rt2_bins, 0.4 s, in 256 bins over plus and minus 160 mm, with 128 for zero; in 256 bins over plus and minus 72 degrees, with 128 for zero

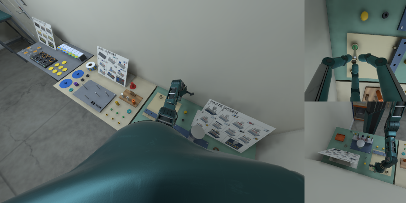R 536 -291 129, 0 0 -100, -43 90 0, 20, tips 0 -18 152, 16 9 152, -16 9 153. Base. Camera 95 -8 902, 49 -6 -87, -12 -99 0

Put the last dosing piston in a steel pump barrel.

0 129 127 115 128 128 128 220 128 128 128 128 128 128 128 128 128 128 128 128
